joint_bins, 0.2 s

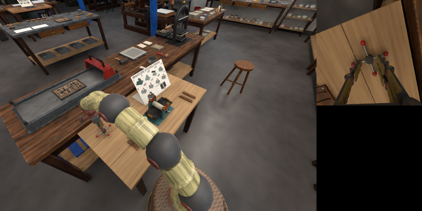R joints -24 43 23 60 0 53 107, 705 299 59, 0 0 -100, 99 12 0, 46. Torso joints 269. Base. Head -29 48. Camera 49 158 898, 58 -32 -75, -48 -88 1

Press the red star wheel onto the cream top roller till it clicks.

128 131 129 127 128 125 128 89 128 128 128 128 128 128
